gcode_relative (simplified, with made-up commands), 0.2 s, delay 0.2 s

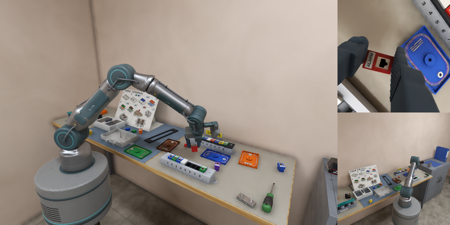R 321 -583 99, 52 6 -85, 31 -94 12, 36. Base. Camera -597 -756 597, 89 33 -32, 35 -94 0

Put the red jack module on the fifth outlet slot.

G91 G1 X-10.9 Y1.3 Z8.3 A-5.8 B6.5 C16.5 S26.6
